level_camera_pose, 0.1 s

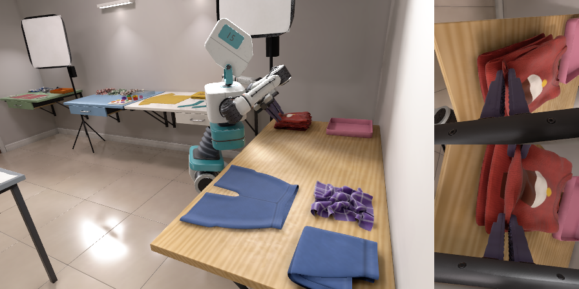R 347 525 1626, 64 77 -1, 74 -62 -27, 7. L 389 524 1739, 51 78 -37, 74 -62 -27, 7. Base. Camera 1369, -3 38 92, 100 8 0
R587631656564577499574438473007 L597631685551578463574438473007 B500500500

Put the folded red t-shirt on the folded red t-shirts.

R587631656564577499574439473026 L597631685551578463574438473026
